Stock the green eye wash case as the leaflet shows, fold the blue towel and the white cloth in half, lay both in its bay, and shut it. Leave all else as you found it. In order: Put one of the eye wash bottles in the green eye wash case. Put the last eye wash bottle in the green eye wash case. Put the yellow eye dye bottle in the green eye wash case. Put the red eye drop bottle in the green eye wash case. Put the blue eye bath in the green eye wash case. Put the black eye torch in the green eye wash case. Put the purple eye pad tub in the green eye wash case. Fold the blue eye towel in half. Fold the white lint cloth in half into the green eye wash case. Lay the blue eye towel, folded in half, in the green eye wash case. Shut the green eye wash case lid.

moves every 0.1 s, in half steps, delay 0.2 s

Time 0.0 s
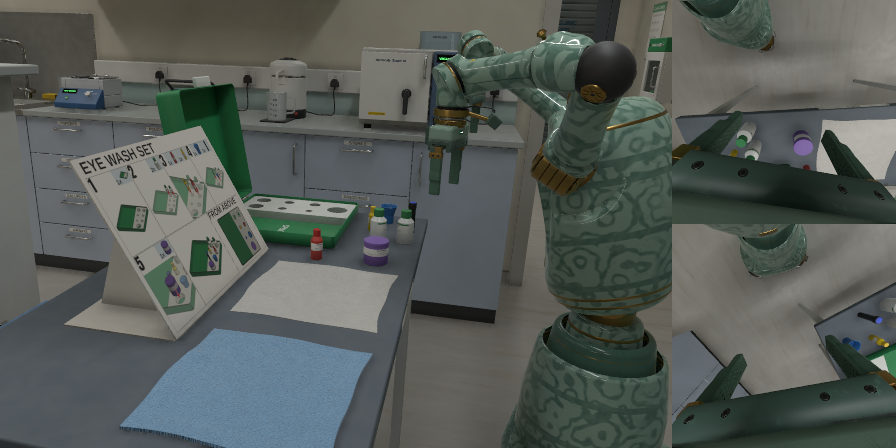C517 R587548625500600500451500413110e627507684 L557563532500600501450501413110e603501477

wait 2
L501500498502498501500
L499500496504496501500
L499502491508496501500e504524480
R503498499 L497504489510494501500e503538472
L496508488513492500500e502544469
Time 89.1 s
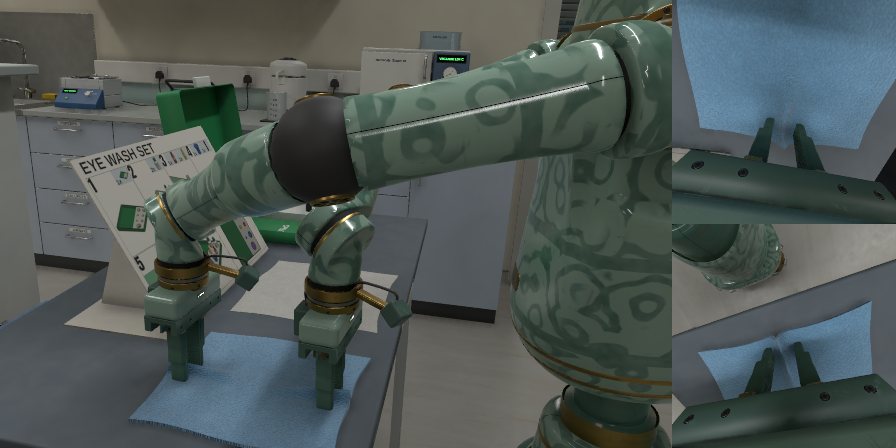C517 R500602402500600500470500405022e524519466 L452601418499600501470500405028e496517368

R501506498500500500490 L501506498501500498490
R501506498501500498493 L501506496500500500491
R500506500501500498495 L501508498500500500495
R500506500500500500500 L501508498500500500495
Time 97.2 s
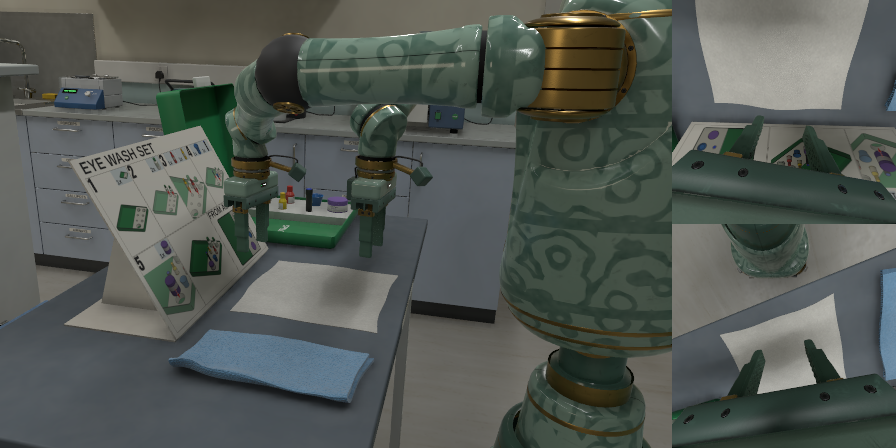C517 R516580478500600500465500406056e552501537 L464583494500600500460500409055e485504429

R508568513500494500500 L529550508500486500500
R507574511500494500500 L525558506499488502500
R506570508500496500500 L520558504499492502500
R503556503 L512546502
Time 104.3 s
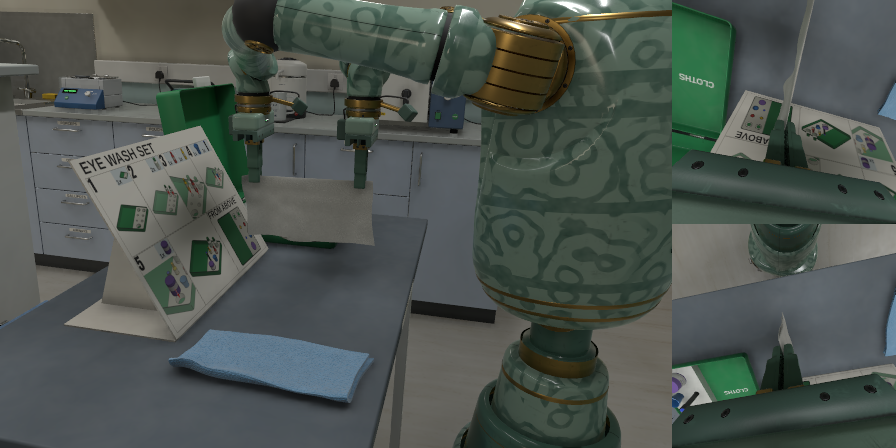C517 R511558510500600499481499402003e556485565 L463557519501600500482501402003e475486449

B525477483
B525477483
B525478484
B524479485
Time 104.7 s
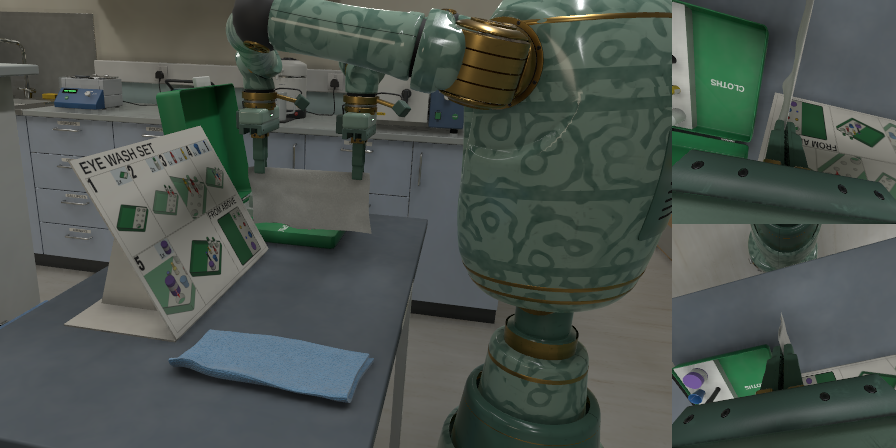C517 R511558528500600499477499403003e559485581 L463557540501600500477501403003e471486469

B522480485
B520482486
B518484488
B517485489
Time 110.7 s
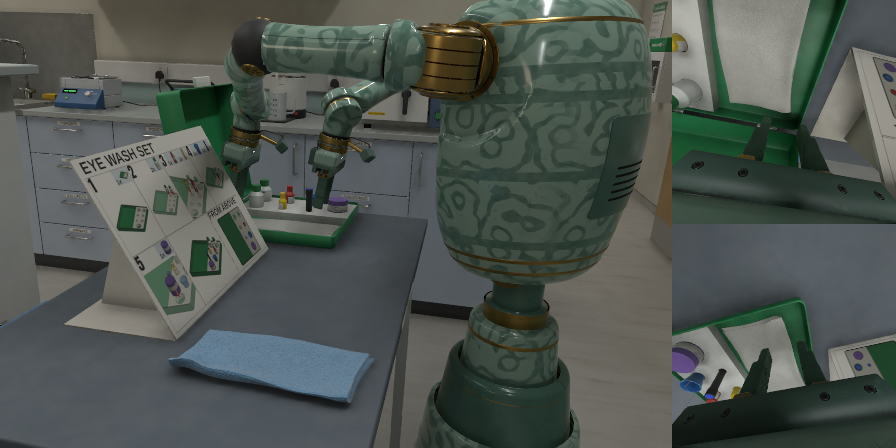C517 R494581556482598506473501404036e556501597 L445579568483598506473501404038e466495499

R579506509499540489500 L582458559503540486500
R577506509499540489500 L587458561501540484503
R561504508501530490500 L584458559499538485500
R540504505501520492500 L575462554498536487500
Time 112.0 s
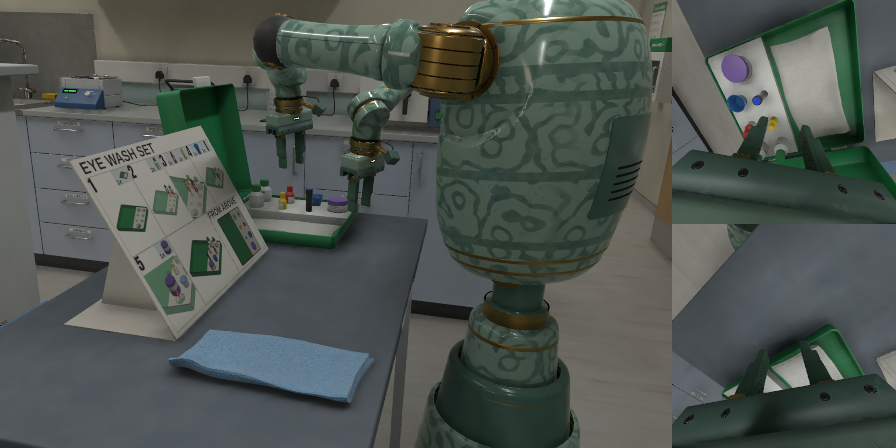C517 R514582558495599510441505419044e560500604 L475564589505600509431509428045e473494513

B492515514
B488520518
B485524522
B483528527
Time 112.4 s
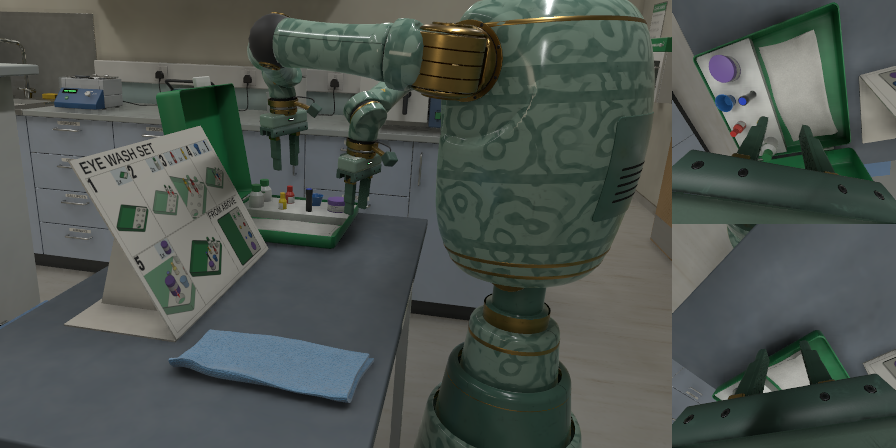C517 R510583549495599510444505417044e555500596 L470564578504600509434509425045e471493502

B480531531
B478535534
B476538536
B474541539
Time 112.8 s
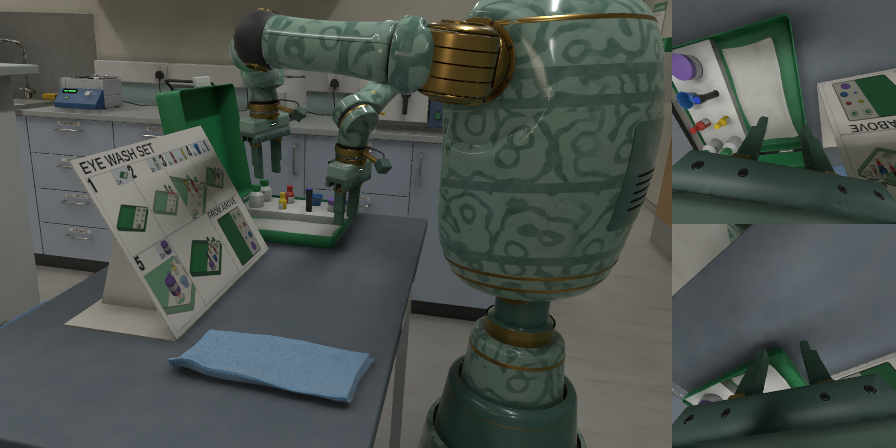C517 R504583527494599509452505413044e544500578 L461564552504600509441509420045e469493476

B473542541
B472544542
B471545543
B471544543
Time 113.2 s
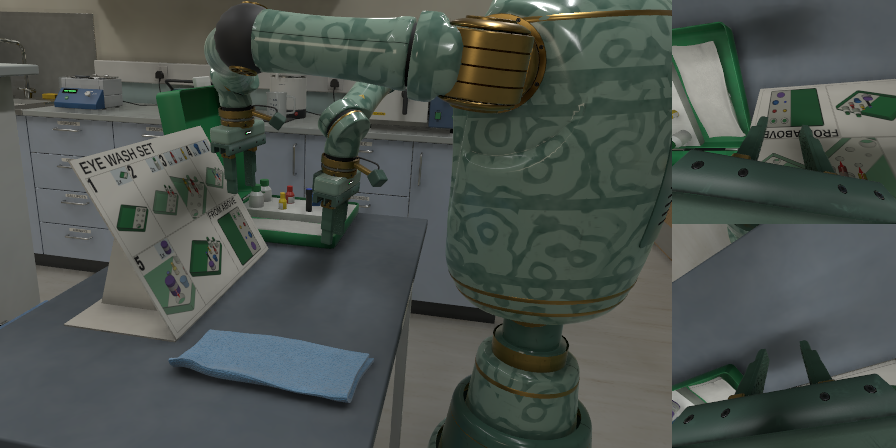C517 R498583495493599508462505407044e532500551 L452564515502600509451509413045e469493441

B472544543
B472544542
B473542540
B475540538
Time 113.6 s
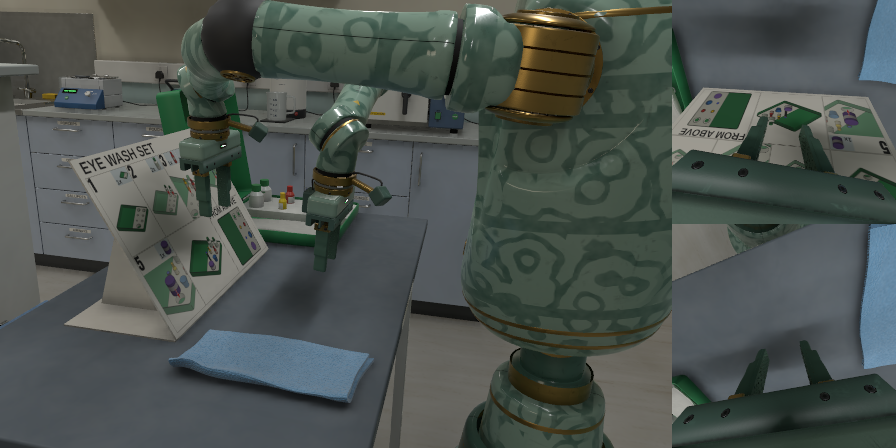C517 R496582461492599508474505403044e523500521 L448564475501600510462510408045e474493404

B477537536
B478534533
B481531529
B483528526
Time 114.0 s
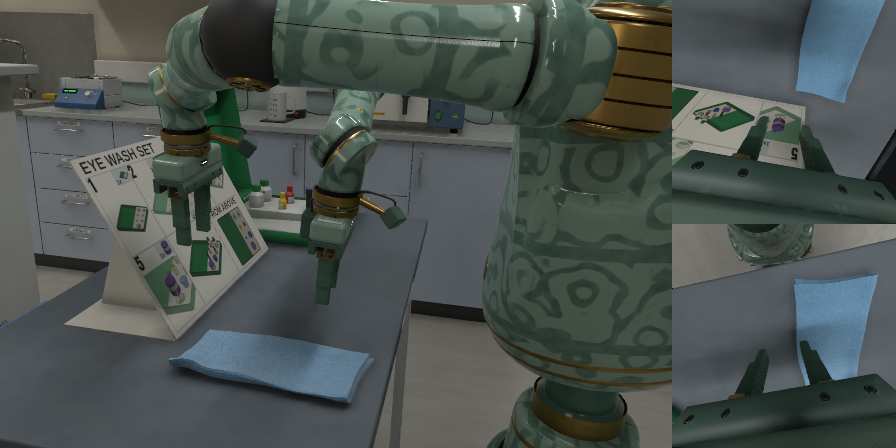C517 R498582433491599507485506401044e518500495 L449564441500599510472510404045e482493374

B486523522
B489518518
B492513513
B495508508
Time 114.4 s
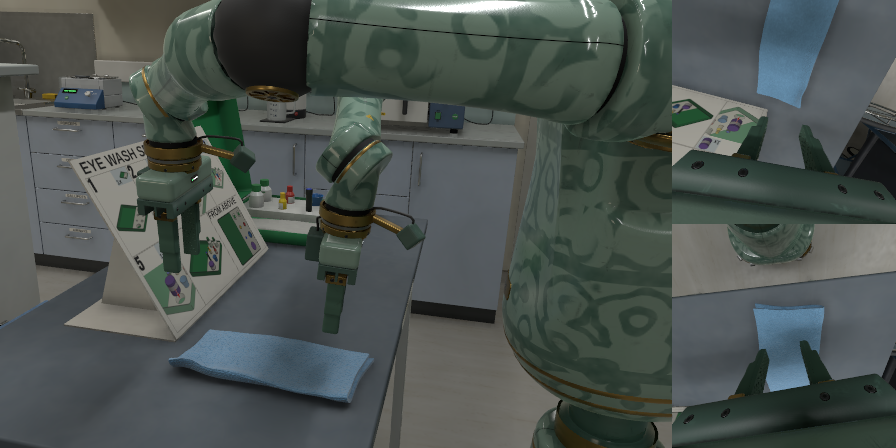C517 R501582415491599506492506401044e516500478 L451564420499599510479510403045e489493355

hold
hold
hold
R499504497501502498500 L502514501500502500500
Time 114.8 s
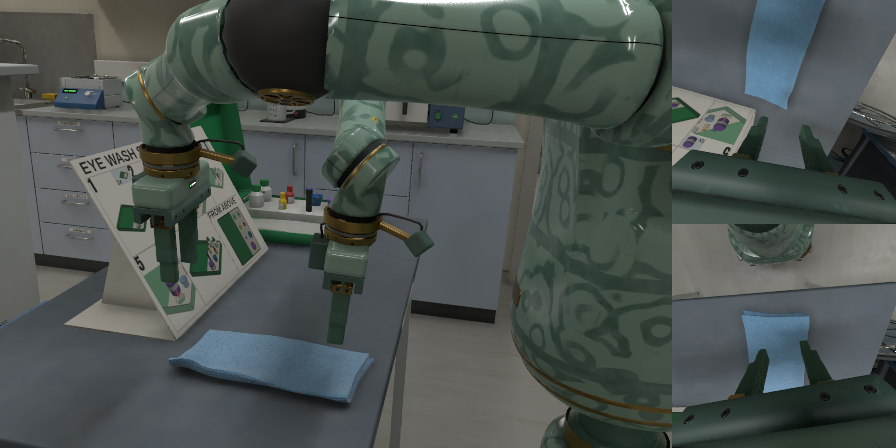C517 R501582411491599506493505400044e516500475 L452564416499600510480510402045e490493351

R499508491501506498500 L503532499
R495516484501512496500 L502550501501504498500
R492524480502516494500 L503560503501506498500
R490532473503520491500 L504566501501506498500
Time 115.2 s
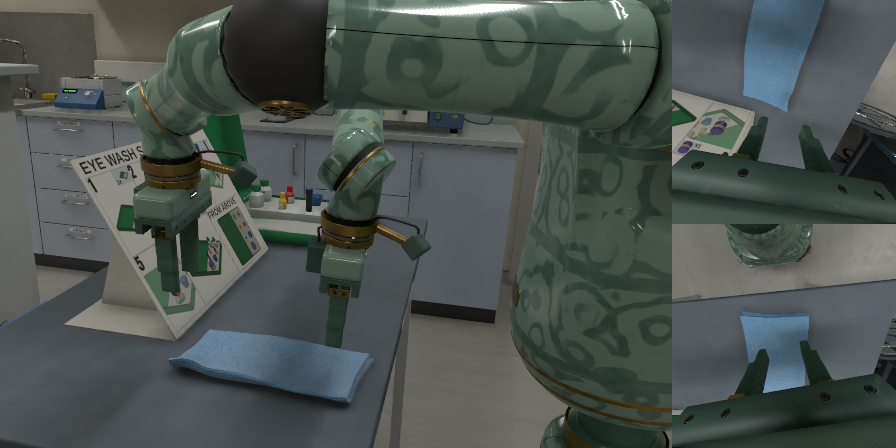C517 R501584410493599507489506401044e516502472 L452570416500599510479510403045e490497352

R487538468503522491500 L504566501500506500500
R489542471503520492500 L504566501500506500500
R492542479502516494500 L506566502501506498500
R494540487501510496500 L506566502501506498500
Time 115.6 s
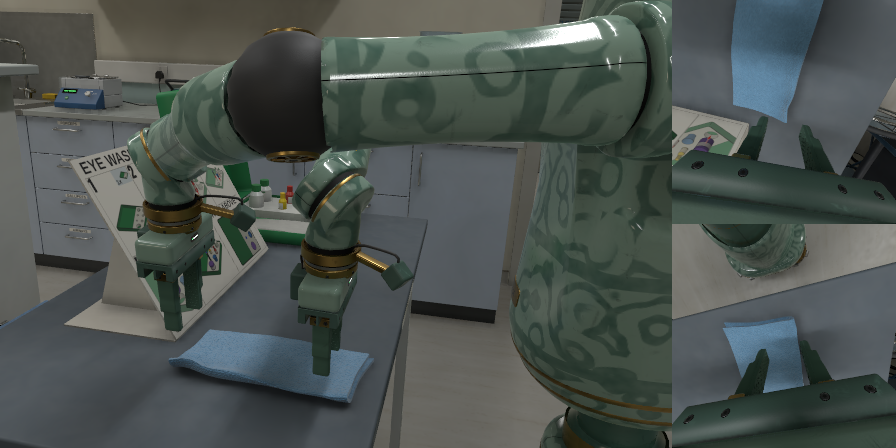C517 R498592404501599510474510404044e517509463 L452584417502599510474510404045e490507354

R496536492501506498500 L504562501500506500500
R499526496 L504552501500506500500
R503516499 L504540501
L502522501500502500500
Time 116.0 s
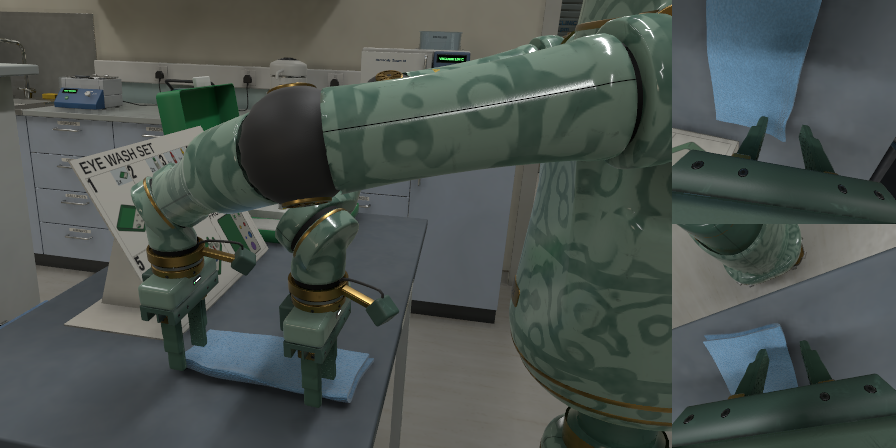C517 R497600402504599511469511405044e519515458 L453597417504599510470511405045e492516358

hold
hold
R500500500
hold
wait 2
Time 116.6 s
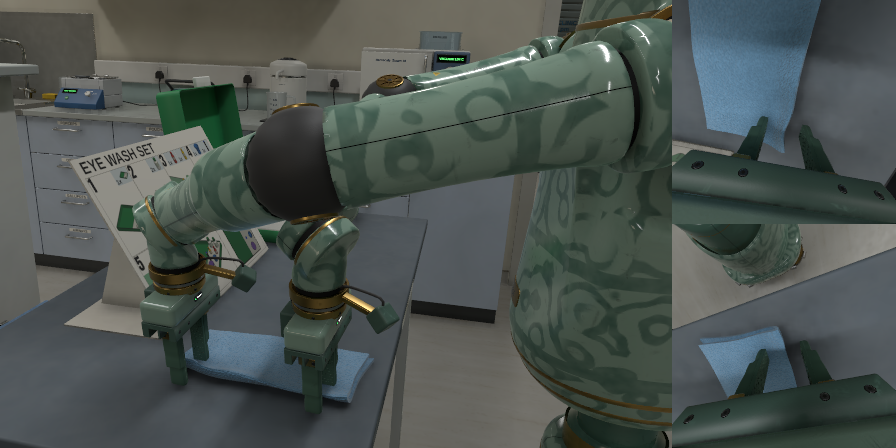C517 R497601402503599511469511405044e519516458 L453600417504599510469511405045e493518359

L501498498
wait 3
L500502500
R500502500 L502504501
R500506500 L502506501
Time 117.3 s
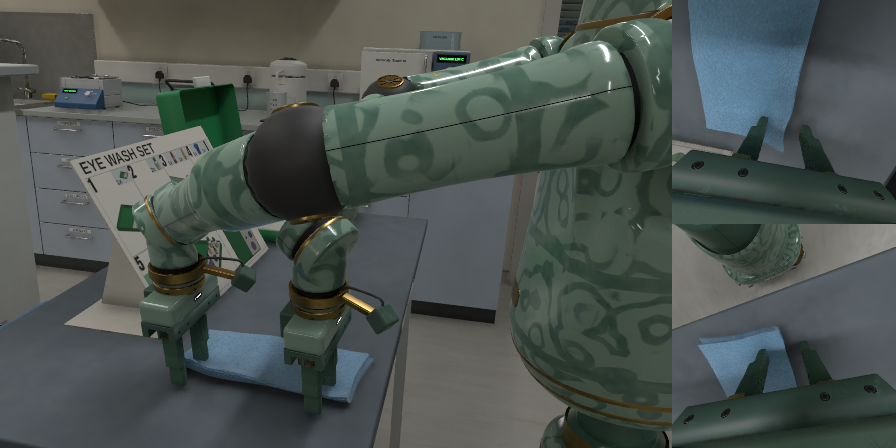C517 R497601402503599510469511405044e519516458 L453600417504599510469511405045e493518359

R502506501 L502506501
R502506501 L502508501
R502506501 L502508501
R502506501
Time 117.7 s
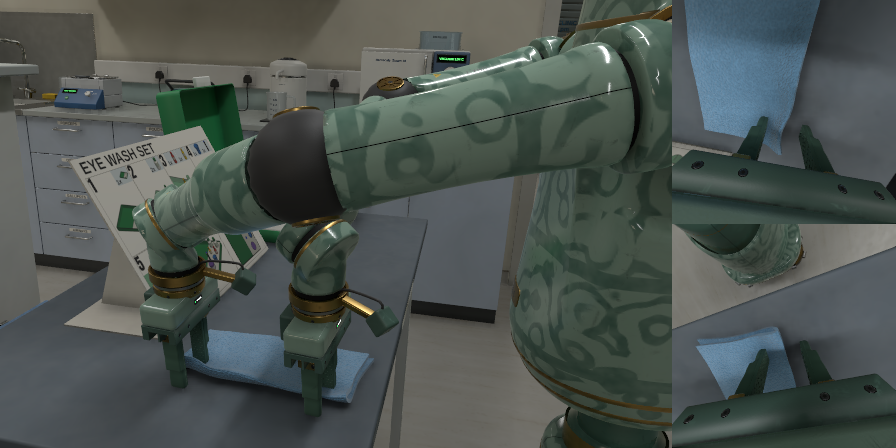C517 R497602402503599511469511405044e519516458 L453601417504599511469511405045e493519359

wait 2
R501504503500500500494 L501506503500500500493
R503504505 L503506505
R503504509501500498487 L504506508500500500486
R503502509 L504504508
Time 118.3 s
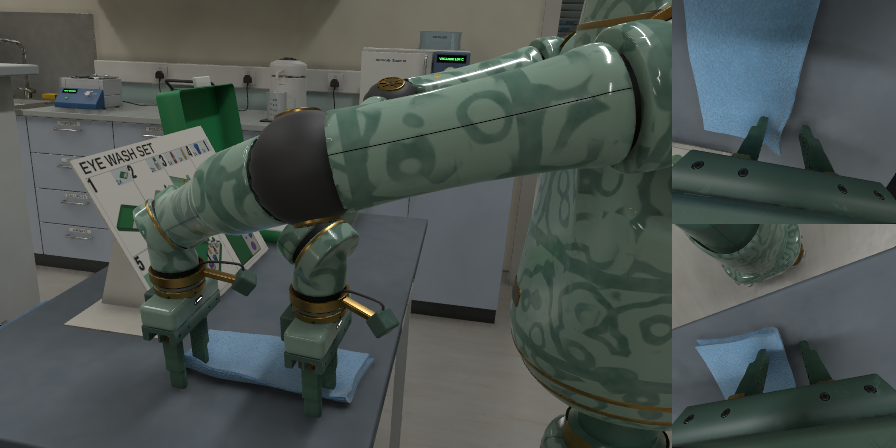C517 R497602402503599511469511405038e519516458 L453601418503599511469511405038e493519360

R502504507500500500493 L503504505500500500493
R503504509 L504504508
R504504508498500499492 L504504506498500499492
R503504509 L504504508
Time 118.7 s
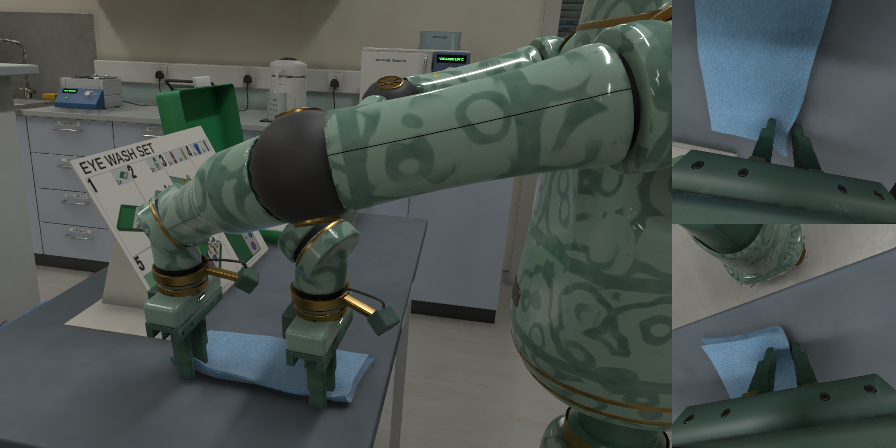C517 R498602404503599511470512405022e519516459 L454601419503599511469512406023e493519360

R503504509500500500493 L504506506498500499494
R503504509 L504506508
R503504509500500500495 L504506508500500500495
R504504512500500500495 L504504508
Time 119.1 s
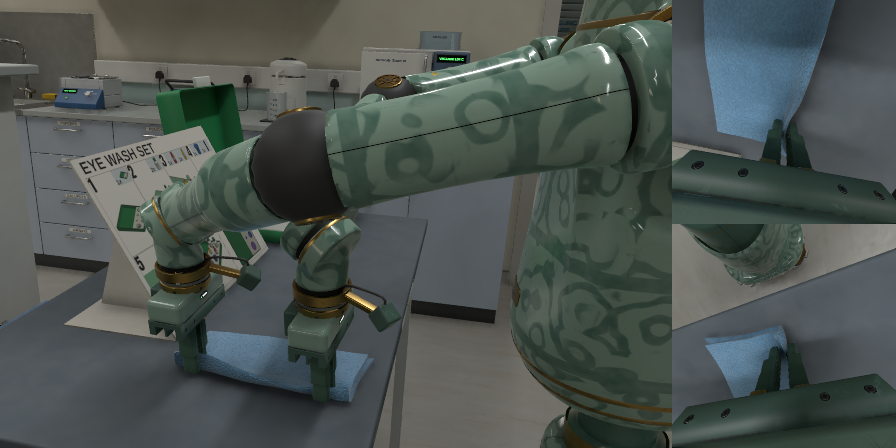C517 R498602405503599511470511405011e519516461 L454601421503599511470511405008e493519362

R504506512500500500495 L504504508
R504504508 L504506506
R503504505501502498500
R503506505
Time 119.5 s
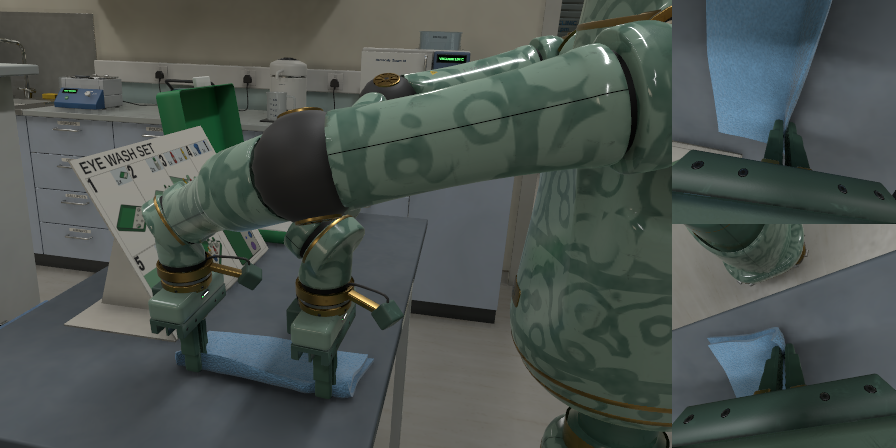C517 R499602406503599510470510405006e518515463 L454601421503599511470511405005e493519362

L503506505
hold
R502506507
hold
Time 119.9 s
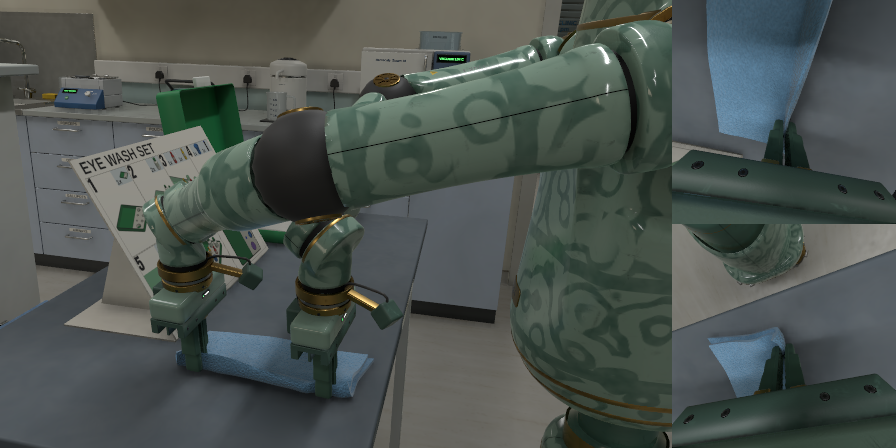C517 R499602406503599510469511405005e518515463 L454601421503599511470511405005e493519363

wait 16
R501492504498500499500 L503492505497500501500
R501476504496500501500 L503476505496500501500
R501452503493500502500 L499450502493502502500
R501428498493500502500 L498428499493500502500
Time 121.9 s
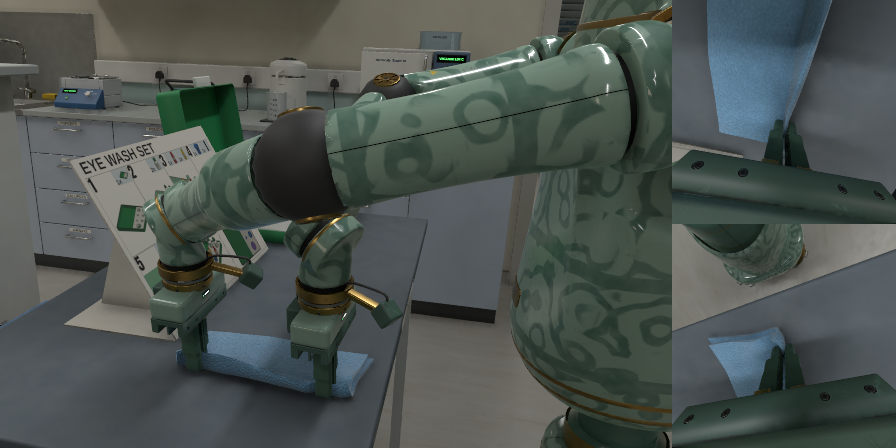C517 R498600406503600509469510405005e518514465 L455600422503600509469510405005e493517363

R501412496493500502500 L499412497493500502500
R501404496493500502500 L501402498493500502500
R501402498493500502500 L500400500491500501500
R503402499496500501500 L501400498491500501500e497432501
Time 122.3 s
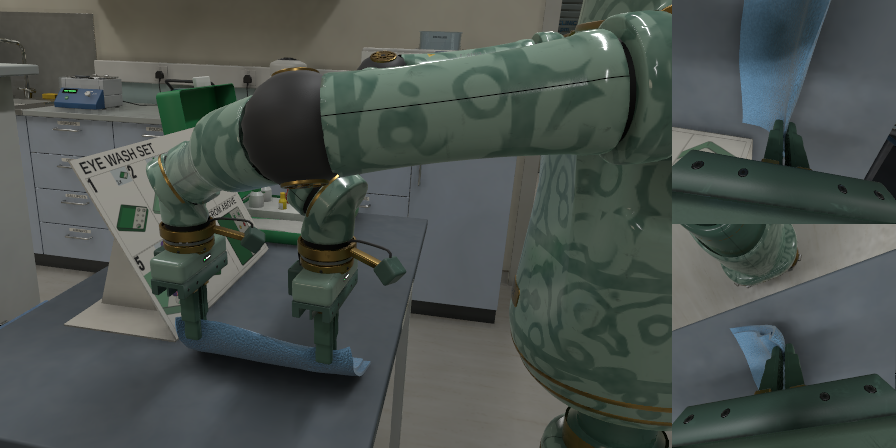C517 R498585406501600504469504405005e516503471 L454584422501600505469505405005e491506360

R511404497 L509402499e500432494
R523410495498500499500 L520406498e501438484
R542434495 L540430499e504446476
R558460498 L555456499e503460472
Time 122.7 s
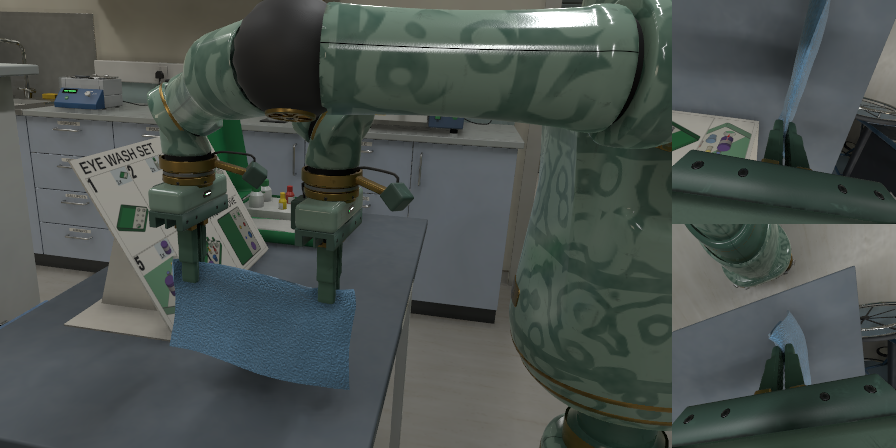C517 R500564406500600501469501405005e517490474 L456564421500600500469500405005e490493359

R553482499 L551478500e503474478
R537494497 L536492499
L515496499
R506500500
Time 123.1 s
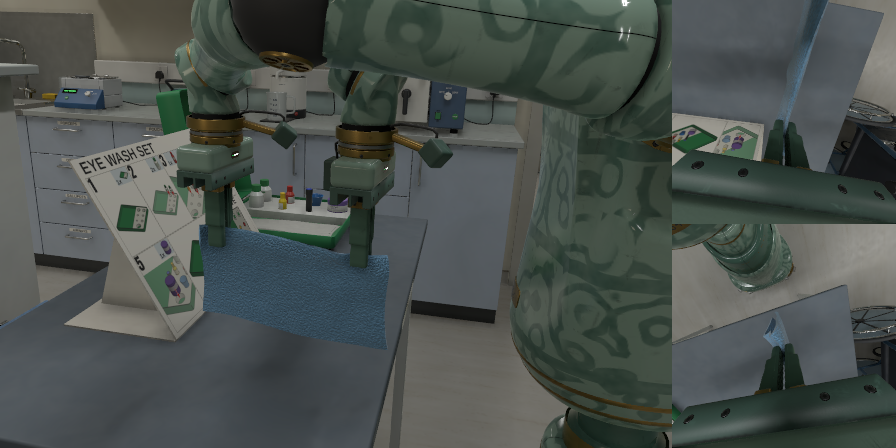C517 R510557405500600500469500405005e517487476 L466556421500600500469500405005e491487354

hold
hold
hold
hold
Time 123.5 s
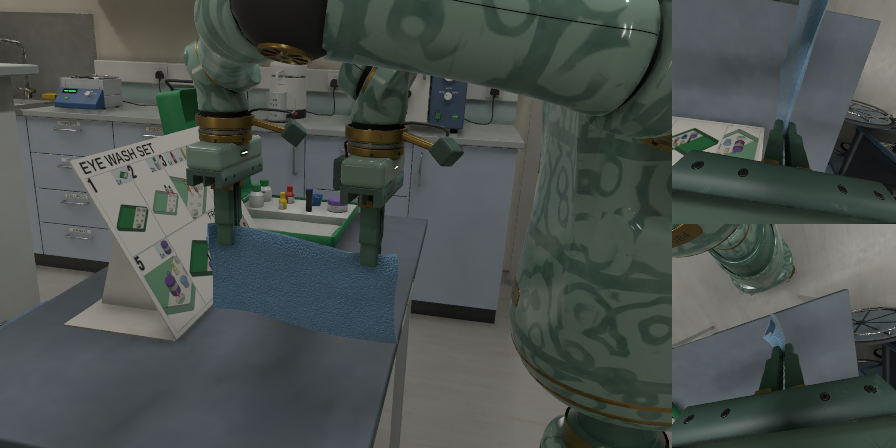C517 R511557405501600500469501405005e517487476 L467556421501600500469500405005e491487354

hold
B501498499
R503500499 B503495496
B506490492
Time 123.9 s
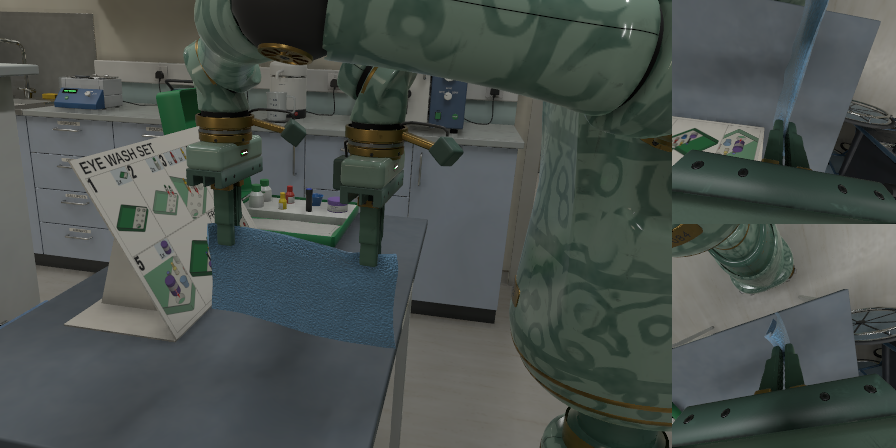C517 R511557405500600500469501405005e517487477 L467556421501600500469500405005e491487355

B509486488
B511482485
B513479482
B515476480
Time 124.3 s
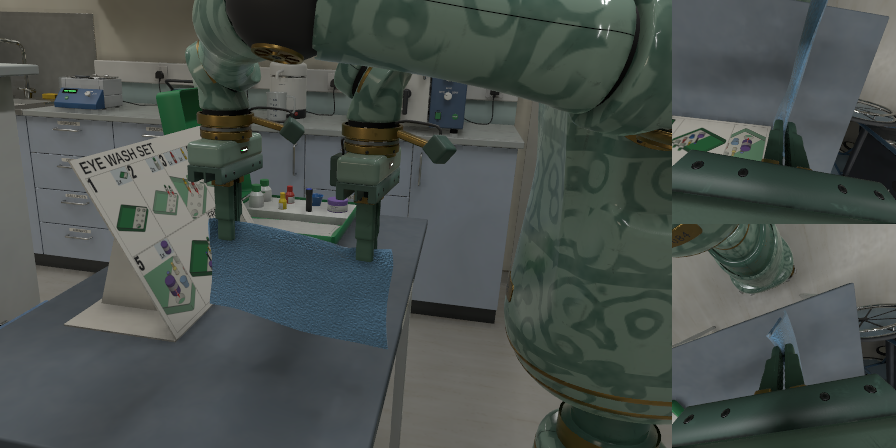C517 R509557413500600501466501406005e517487485 L465556429501600500467500406005e487487364

B517473477
B519469474
R501500503500500500500 L501500503 B520466472
B521464471
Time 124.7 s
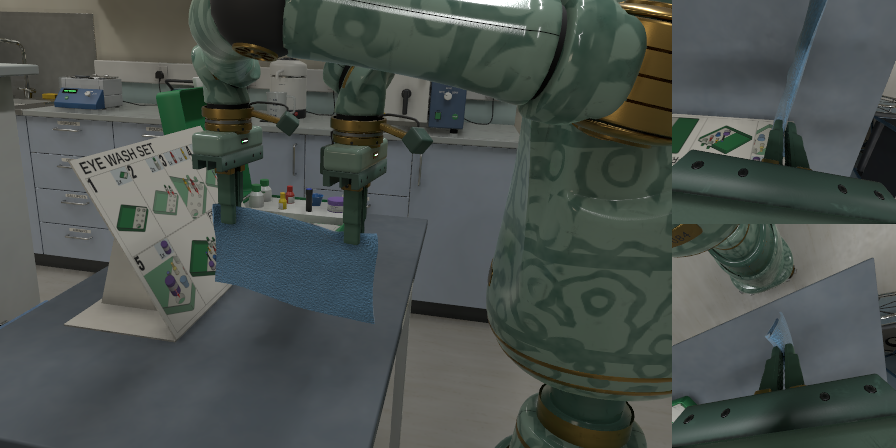C517 R505557430500600500461501408005e518487503 L463556449501600500461500408005e480487384

B523462469
B524460467
B524458465
B525457465
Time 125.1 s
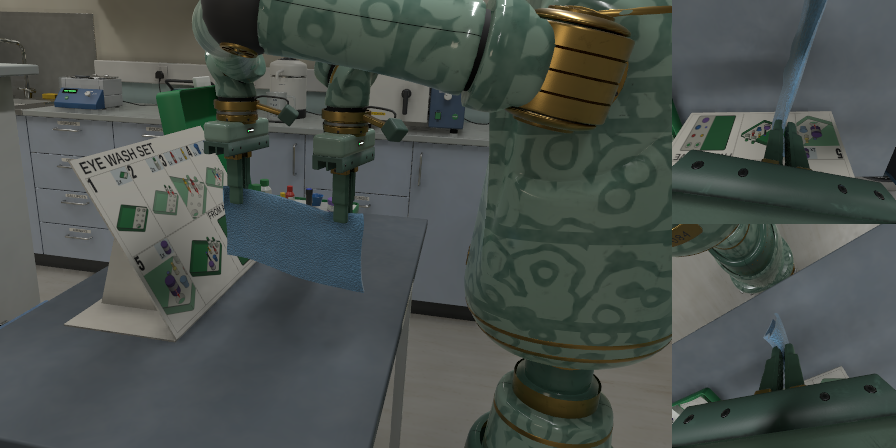C517 R502557455500600501453501412005e522487527 L462556478501600500453500412005e473486412

B525457465
B526456464
B525457464
B525458465
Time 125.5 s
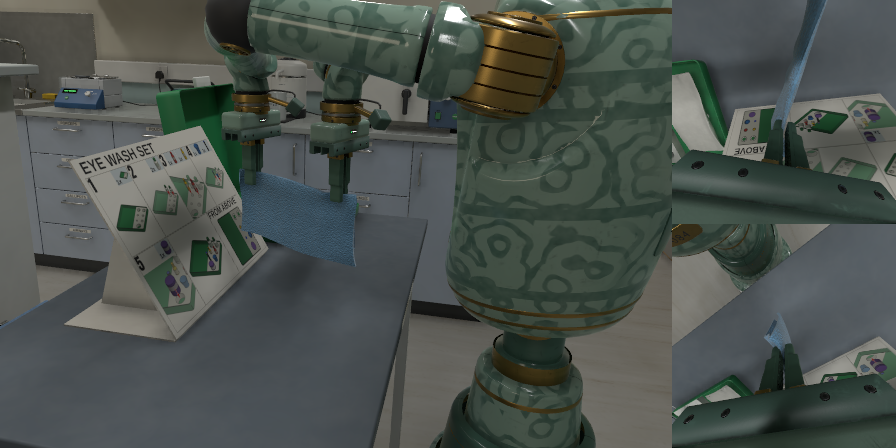C517 R502557485500600500444501417005e529487554 L464556512501600500444500417005e468486445

B525458466
B524460467
B523461468
B522463469
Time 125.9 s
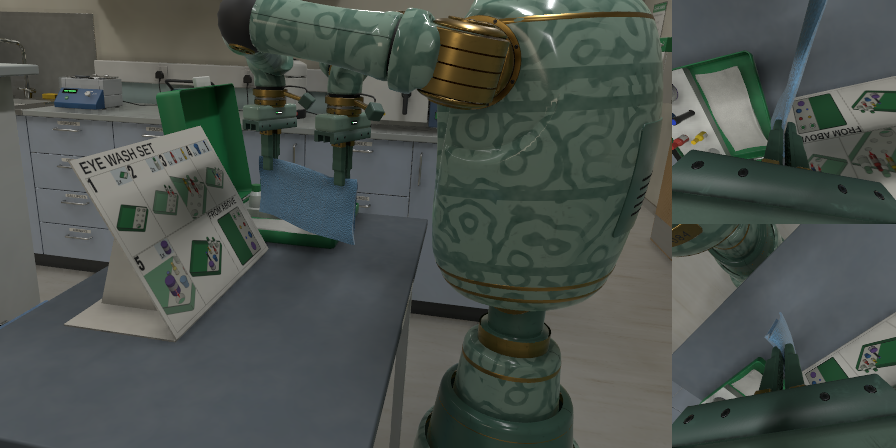C517 R504557514501600500436501423005e538487580 L469556545501600499436500423005e466486478

B520466472
B519468474
B518471476
B516474478
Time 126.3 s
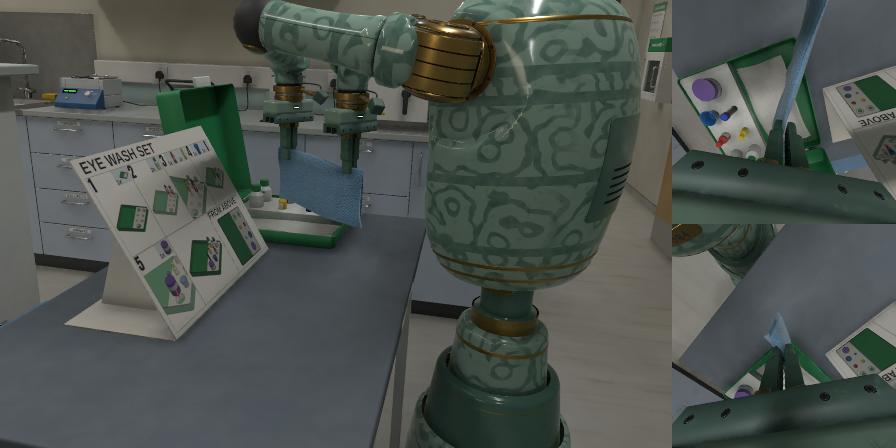C517 R508557539501600500429501429005e548487601 L476556572500600499429500429005e468486505

B513478481
B511481484
B509485488
B507489491
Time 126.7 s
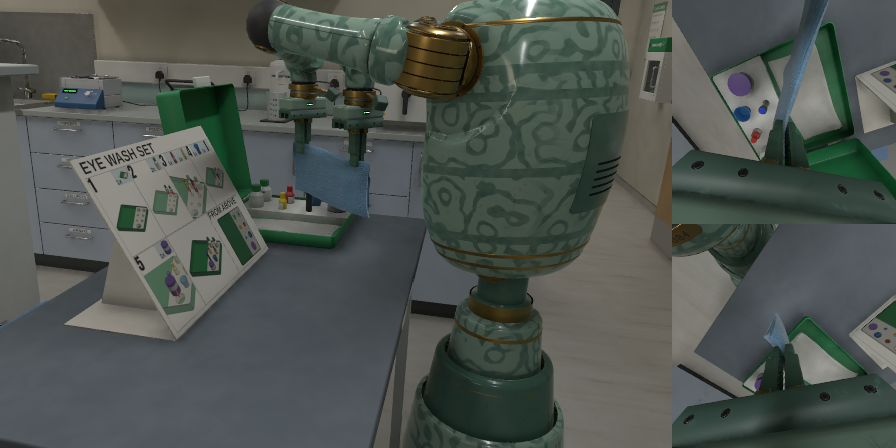C517 R513557556501600500425500434005e555487614 L483556591500600499425500434005e470486523

B505493494
hold
hold
hold
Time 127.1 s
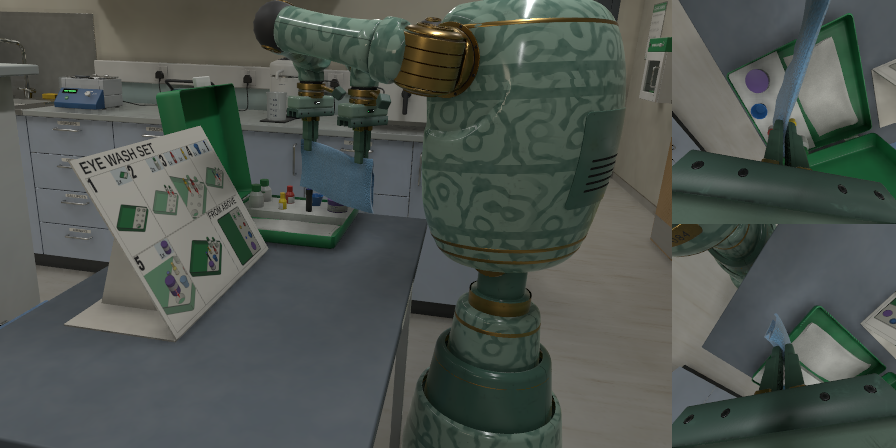C517 R515557562501600500423501436005e558487619 L485556599500600499424500436005e471486529

hold
hold
hold
hold
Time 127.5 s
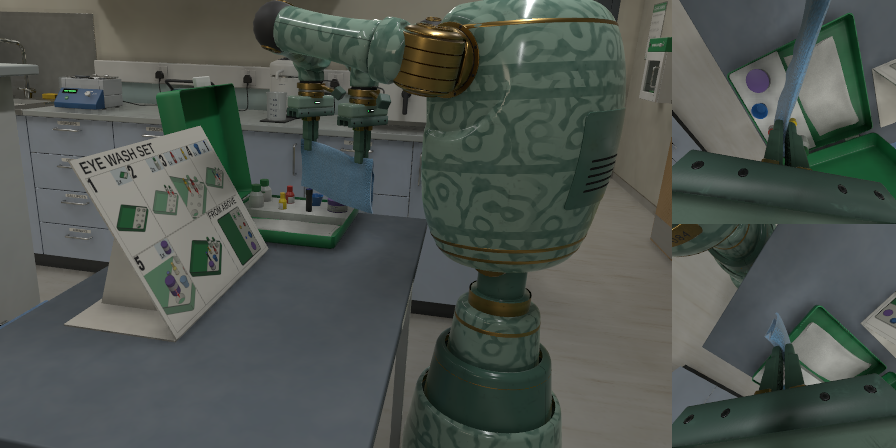C517 R514557562501600500423501436005e558487618 L485556598500600499424500436005e471487529

hold
hold
hold
hold
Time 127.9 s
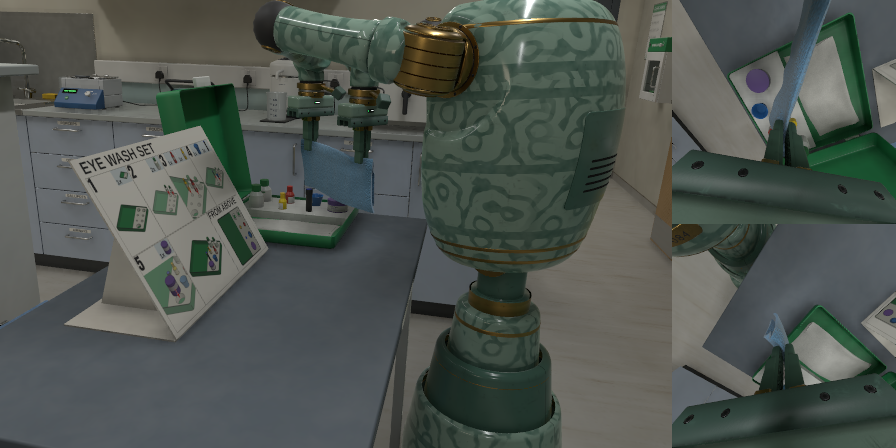C517 R514557562501600500423501436005e558487619 L485556598500600499424500436005e471487529

hold
hold
hold
hold
